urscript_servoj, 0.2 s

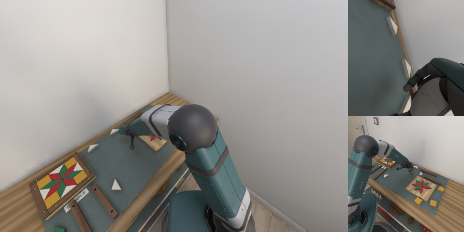R joints -52 27 107 1 -32, 435 475 78, 37 -4 -93, 22 97 5, 30, tips 15 15 124, 15 78 125, 6 43 74. Torso joints 546. Base. Camera 21 178 680, 71 4 -71, 6 -100 0
servoj([-0.9110, 0.4740, 1.8746, 0.0136, -0.5557])
rq_move(174)
set_thumb([0.015, 0.015, 0.124])
set_index([0.015, 0.078, 0.125])
set_middle([0.006, 0.043, 0.074])
set_torso([0.546])
set_base([0.000, 0.000, 0.0000])

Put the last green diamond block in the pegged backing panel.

servoj([-1.0310, 0.4847, 1.8567, 0.0222, -0.5720])
set_index([0.015, 0.079, 0.125])
